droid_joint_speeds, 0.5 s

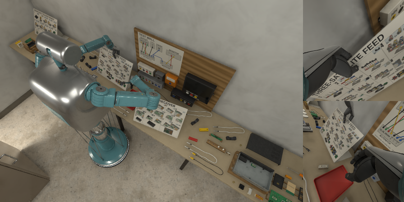R joints 66 52 -98 113 -135 36 -126, 401 -133 241, -13 19 -97, 87 49 -2, 35, tips 15 22 125, 21 72 126, 4 72 125. L joints 57 17 -48 52 40 -72 20, 586 206 235, -30 2 -95, -95 5 31, 0, tips 17 -43 121, 22 -54 124, 5 -55 123. Torso joints 520. Base. Camera -265 -771 1418, 45 29 -84, 55 -83 1

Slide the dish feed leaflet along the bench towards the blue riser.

[0.00, 0.00, 0.00, 0.00, 0.00, 0.00, 0.00, 0.63, 0.000, 0.000, 0.000, 0.000, 0.000, 0.000, 0.000, 0.000, 0.000, 0.01, 0.05, 0.04, -0.07, 0.05, 0.04, -0.12, 1.00, 0.000, 0.000, 0.000, 0.000, 0.000, 0.000, 0.000, 0.000, 0.000, 0.000, 0.000, 0.000, 0.000]
